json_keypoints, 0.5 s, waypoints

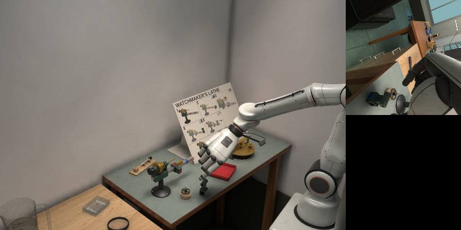R 477 155 121, 51 6 -86, -11 99 1, 48, tips 21 18 177, 21 114 178, 9 62 105, -14 57 93, -30 56 82. Camera -179 1292 978, 54 -73 -42, -81 -59 0
{"arm": {"points": [416.3, 147.7, 224.0, 480.9, 121.1, 120.6, 473.5, 189.1, 121.1], "thumb": [21.1, 18.3, 176.5], "index": [21.1, 114.3, 177.8], "middle": [8.8, 61.8, 105.0], "ring": [-13.9, 57.0, 92.6], "little": [-30.4, 56.1, 82.0]}}

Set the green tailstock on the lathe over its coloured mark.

{"arm": {"points": [403.7, 144.0, 210.8, 467.9, 118.6, 106.8, 457.8, 186.2, 106.5], "thumb": [21.1, 18.2, 176.6], "index": [21.0, 114.9, 178.0], "middle": [8.6, 62.1, 104.6], "ring": [-13.9, 56.9, 93.5], "little": [-30.4, 55.6, 84.7]}}
